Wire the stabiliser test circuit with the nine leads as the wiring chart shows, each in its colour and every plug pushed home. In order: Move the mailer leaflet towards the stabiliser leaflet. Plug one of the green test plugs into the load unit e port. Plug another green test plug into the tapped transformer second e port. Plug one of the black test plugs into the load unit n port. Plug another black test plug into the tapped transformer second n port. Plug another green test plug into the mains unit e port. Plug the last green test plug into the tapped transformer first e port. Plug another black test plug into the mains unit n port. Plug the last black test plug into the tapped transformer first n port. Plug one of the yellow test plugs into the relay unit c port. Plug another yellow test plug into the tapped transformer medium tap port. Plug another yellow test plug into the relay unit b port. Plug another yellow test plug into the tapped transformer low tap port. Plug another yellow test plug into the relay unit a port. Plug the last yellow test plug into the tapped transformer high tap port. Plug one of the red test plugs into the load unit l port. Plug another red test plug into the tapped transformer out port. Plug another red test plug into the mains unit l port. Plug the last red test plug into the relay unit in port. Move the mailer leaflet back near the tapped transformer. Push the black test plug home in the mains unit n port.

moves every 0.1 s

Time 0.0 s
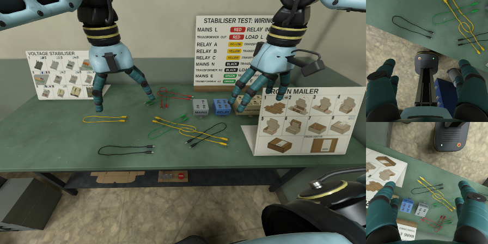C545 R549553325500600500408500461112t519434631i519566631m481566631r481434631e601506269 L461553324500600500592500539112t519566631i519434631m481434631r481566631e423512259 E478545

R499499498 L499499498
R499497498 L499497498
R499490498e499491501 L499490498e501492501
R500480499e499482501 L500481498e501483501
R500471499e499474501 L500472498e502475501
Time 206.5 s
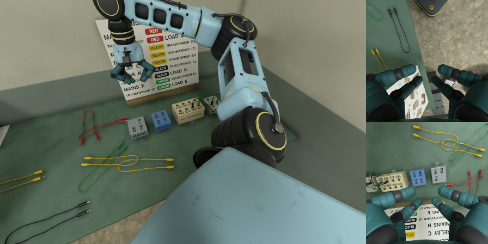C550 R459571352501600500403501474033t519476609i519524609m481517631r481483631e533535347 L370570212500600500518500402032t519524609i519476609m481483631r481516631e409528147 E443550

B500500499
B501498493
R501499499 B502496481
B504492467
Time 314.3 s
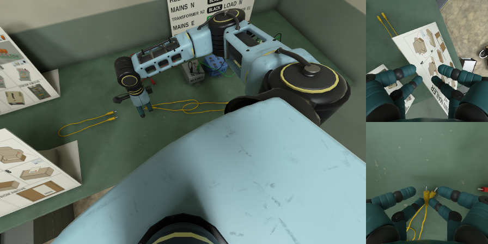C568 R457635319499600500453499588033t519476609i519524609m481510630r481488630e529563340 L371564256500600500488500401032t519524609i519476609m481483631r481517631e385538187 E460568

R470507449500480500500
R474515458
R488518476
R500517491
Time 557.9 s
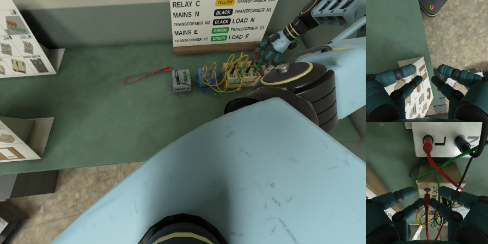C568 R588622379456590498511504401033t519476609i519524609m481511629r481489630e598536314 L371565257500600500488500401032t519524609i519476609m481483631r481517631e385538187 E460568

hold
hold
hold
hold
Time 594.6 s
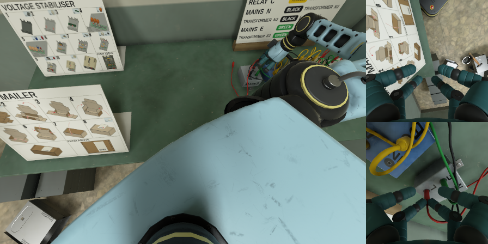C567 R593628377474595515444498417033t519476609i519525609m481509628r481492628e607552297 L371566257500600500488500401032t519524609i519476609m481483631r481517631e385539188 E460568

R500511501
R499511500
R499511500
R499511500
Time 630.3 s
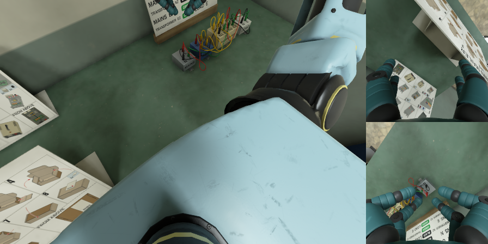C568 R497564364500600500400500503033t519476609i519524609m481517631r481483631e568519333 L371565256500600500488500401112t519566631i519434631m481434631r481566631e386538186 E460568

hold
hold
hold
hold
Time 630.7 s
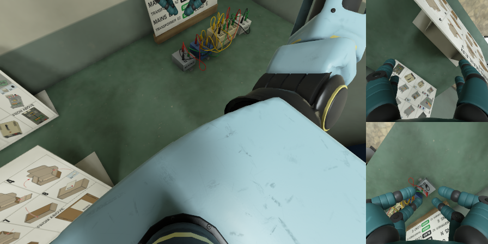C568 R497564364500600500400500503033t519476609i519524609m481517631r481483631e567518333 L371565256500600500488500401112t519566631i519434631m481434631r481566631e385538186 E460568

hold
hold
hold
hold
L499500489494489500500t500487500i500512500m500512500r500488500
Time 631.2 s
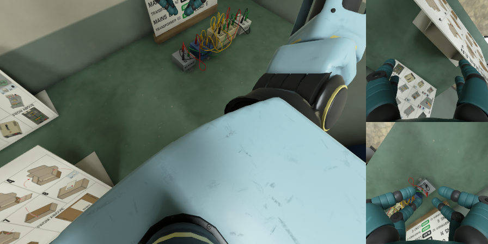C568 R497564364500600500400500503033t519476609i519524609m481517631r481483631e567519333 L371565256500600500488500401112t519566631i519434631m481434631r481566631e385538186 E460568

L498500479487478500500e501489502
L497500471481469499500t500488500i500512500r500488500e503476502
L496500469478465498500t500489500i500511500m500510500r500489500e506463503
L495500469476463496500t500488500i500512500m500510500r500489500e508458507
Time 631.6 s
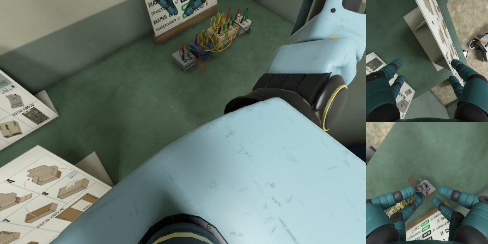C568 R497564364500600500400500503033t519476609i519524609m481517631r481483631e567519333 L371566248505598481519480404084t519549631i519449631m481448632r481551631e386533186 E460568

L494500469476462494500t500488500i500512500m500511500r500489500e510457510
L493500466477462491500t500489500i500511500m500510500r500489500e511460510
L492503463479463490500t500489500i500511500m500510500r500489500e511467508
L494513468485472492500t500495500i500510500m500511500r500489500e506484503
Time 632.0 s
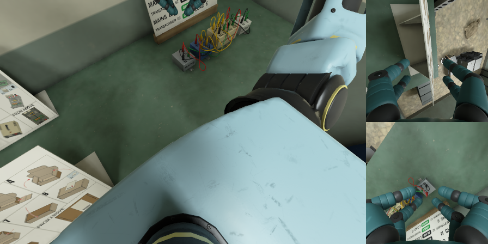C568 R497565364500600500400500503033t519476609i519524609m481517631r481483631e567518333 L369567237527589464551455426057t519535631i519462631m481460632r481539631e389520189 E460568

L496522476490482495500t500495500i500505500m500509500r500496500e500502499
L499521486495491497500t500498500i500504500m500504500r500495500
Li500503499m500502499
Lt500492499i500512498m500510498r500487498
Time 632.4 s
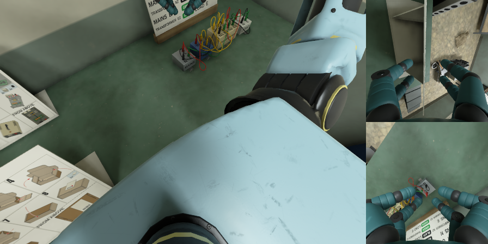C568 R497564364500600500400500503033t519476609i519524609m481517631r481483631e567518333 L368572233534586462557449436049t519533631i519467631m481466631r481533631e389521188 E460568

Lt500499500i500501500m500502500r500499500
L501500499t500501500r500501500
Lm500497500
L501502498t500495500i500505500m500505500r500495500
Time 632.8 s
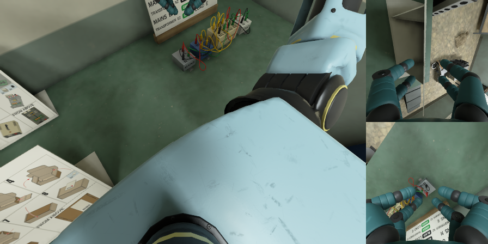C568 R497564364500600500400500503033t519476609i519524609m481517631r481483631e567518333 L368572233534586462557449436047t519532631i519469631m481469631r481531631e389521188 E460568

L505513495t500495500i500505500m500505500r500495500
L510526491500501501500t500495500r500495500
L514536488t500495500i500505500m500505500r500495500e496519485
L516541487t500495500i500505500m500505500r500495500e497522482
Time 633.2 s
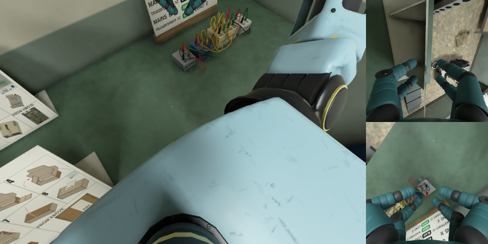C568 R497564364500600500400500503033t519476609i519524609m481517631r481483631e567519333 L371580231533586461557449435034t519525631i519474631m481474631r481525631e389524185 E460568

L514537488t500495500i500505500m500505500r500495500
L512530490t500495500i500505500m500505500r500495500
L508519494t500495500i500505500m500505500r500495500
L505509496501501500500t500495500i500505500m500505500r500495500
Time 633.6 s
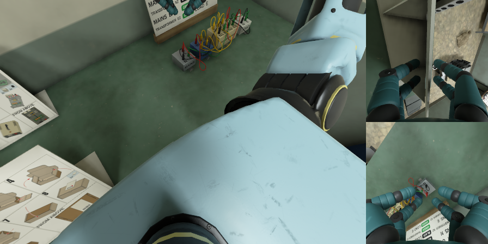C568 R497564364500600500400500503033t519476609i519524609m481517631r481483631e567518333 L374590228533586461557449435022t519519631i519480631m481480631r481520631e388529181 E460568

Lt500495500i500505500m500505500r500495500
Lt500495500i500505500m500505500r500495500
L501500499500500500500t500495500i500505500m500505500r500495500
Lt500495500i500505500m500505500r500495500
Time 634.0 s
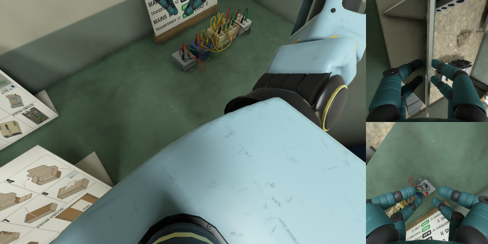C568 R497564364500600500400500503033t519476609i519524609m481517631r481483631e567518333 L375590228533586462556450435011t519513631i519486631m481485631r481514631e388530180 E460568

Lt500495500i500505500m500505500r500495500
Lt500495500i500505500m500505500r500495500
Lt500499500i500505500m500505500r500495500
Li500505500m500505500r500495500
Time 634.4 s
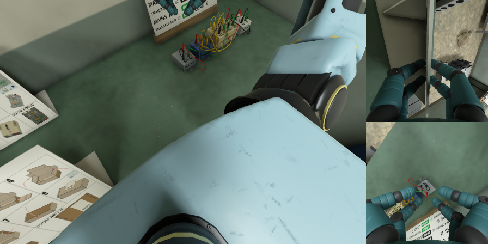C568 R497564364500600500400500503033t519476609i519524609m481517631r481483631e567518333 L375590228533586462556449435003t519510632i519491631m481491631r481509631e388530180 E460568

Li500505500m500505500r500494500
Lt500493497i500507496m500508496r500491496
Lt500481490i500523485m500524485r500475484
Lt500472482i500536471m500536471r500462469
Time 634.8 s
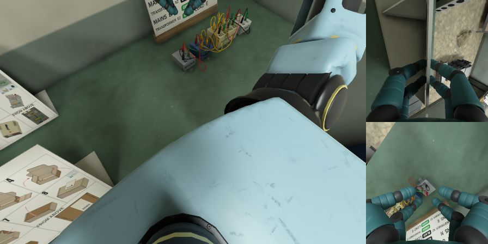C568 R497564364500600500400500503033t519476609i519524609m481517631r481483631e567518333 L375590228533586461556449435000t519507630i519494630m481494631r481507631e388530180 E460568

Lt500471480i500539466m500540465r500460464
Lt500473481i500538467m500539466r500461466
L500499499t500473482
L500499498
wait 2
